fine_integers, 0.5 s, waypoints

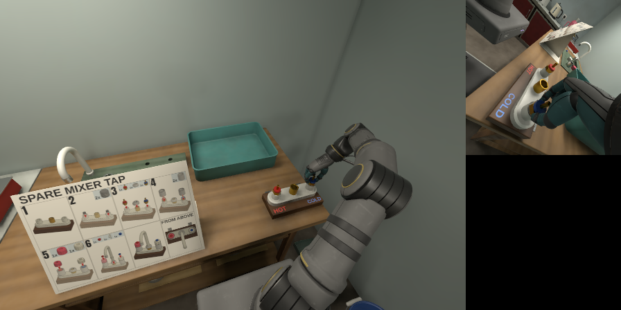R 377 -289 93, -1 0 -100, 18 98 0, 12, tips 12 22 104, 14 55 104, 5 37 56. Base. Camera 19 132 657, 70 -22 -68, -30 -95 0
37677,-28862,9332,-2767,-31198,36,1167,1181,2176,10395,1411,5490,10446,508,3715,5566,0,0,0

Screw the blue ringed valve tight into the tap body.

37555,-28822,9470,-19994,-24158,-40,0,1592,4429,9642,1605,3663,9791,509,3715,5367,-3,0,0
